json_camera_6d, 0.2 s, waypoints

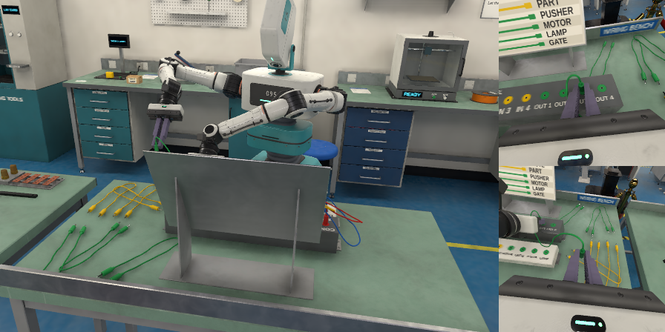R -338 -79 1486, -12 90 -42, -99 -6 16, 12. L -171 115 1313, -16 88 -45, -98 -11 14, 13. Base. Camera 725, 3 -92 -39
{"right": {"position": [-0.338, -0.079, 1.486], "rotation": [-0.117, -0.437, -0.892, -0.986, -0.059, 0.158], "gripper": 0.012}, "left": {"position": [-0.171, 0.115, 1.313], "rotation": [-0.075, -0.470, -0.880, -0.984, -0.107, 0.141], "gripper": 0.013}, "base": [0.000, 0.000, 0.000]}

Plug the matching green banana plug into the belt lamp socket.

{"right": {"position": [-0.338, -0.079, 1.485], "rotation": [-0.118, -0.441, -0.890, -0.986, -0.058, 0.159], "gripper": 0.000}, "left": {"position": [-0.171, 0.133, 1.321], "rotation": [-0.077, -0.462, -0.884, -0.984, -0.107, 0.142], "gripper": 0.000}, "base": [-0.001, 0.000, 0.000]}
